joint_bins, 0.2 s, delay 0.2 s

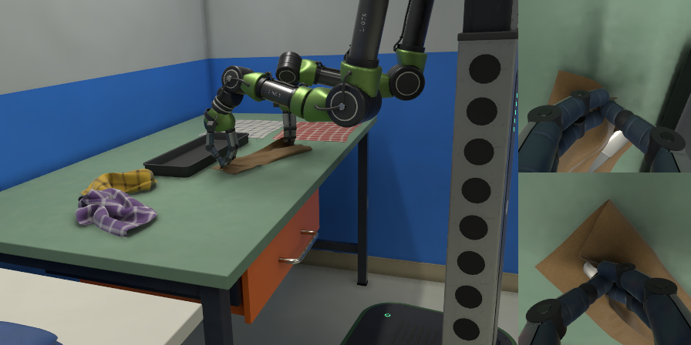R joints -26 3 103 -38 -97 -106, 475 -98 848, -2 3 -100, -56 83 4, 0, tips 0 -1 144, 12 2 147, -12 8 146. L joints -8 4 100 -13 -67 -160, 547 177 837, -3 -1 -100, 98 19 -3, 0, tips 0 5 146, 12 -4 147, -12 -7 147. Torso joints 648. Base. Camera -250 1322 1204, 49 -82 -28, -87 -50 -5

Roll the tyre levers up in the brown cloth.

128 128 128 128 128 128 0 128 128 128 128 128 128 128 128 128 128 129 128 128 127 128 0 128 128 128 128 128 128 128 128 128 128 128 128 128
